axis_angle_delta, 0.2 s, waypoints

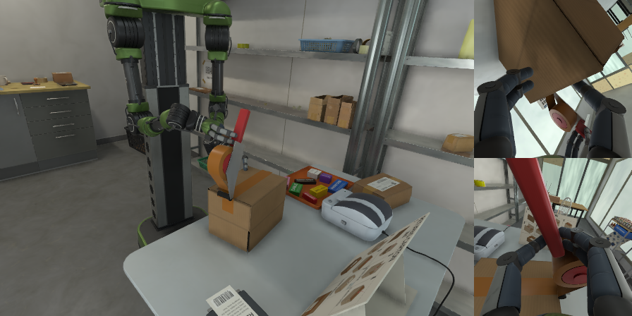R 661 -51 384, 97 22 -9, 24 -93 30, 16, tips 0 -15 145, 12 15 146, -12 20 146. L 536 54 177, 89 -23 -40, 46 61 65, 61, tips 0 40 145, 12 -38 147, -12 -38 147. Base. Camera 1349 -533 666, -75 54 -39, 57 82 4

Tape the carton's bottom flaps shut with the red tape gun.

right position: -0.4 1.7 0.0; rotation: -1.00 0.01 0.00 1.4; gripper: 0.1; thumb: 0.0 2.9 -1.6; index: 0.0 -2.2 -1.1; middle: 0.0 -2.8 -1.2
left position: 0.0 0.0 -0.6; rotation: -0.31 0.94 -0.14 1.4; gripper: 4.6; thumb: 0.0 -1.2 -0.1; index: 0.0 0.0 0.0; middle: 0.0 0.0 0.0
base: 0.0 0.0 0.0
